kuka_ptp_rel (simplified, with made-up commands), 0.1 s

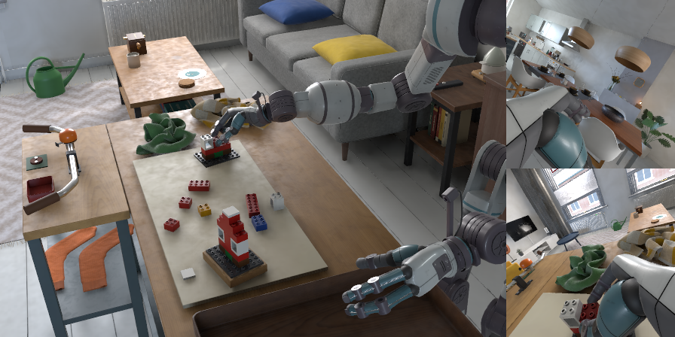R joints -17 28 38 106 -2 -48 117, 401 -812 80, 78 -19 -59, -27 -96 -5, 13, tips 21 34 153, 23 81 154, 9 55 79. L joints 28 25 -17 114 12 -41 83, 762 120 287, 57 -72 -39, -82 -53 -22, 119, tips 21 14 152, 30 -130 154, 6 -130 154. Torso joints 545. Base. Camera 1413 650 1030, -53 -67 -52, -77 64 -4

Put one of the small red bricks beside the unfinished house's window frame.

R: PTP_REL {A1 0.07, A2 -0.04, A3 -0.04, A4 -0.14, A5 -0.05, A6 0.11, A7 -0.01}
R: GRIP(0.0)
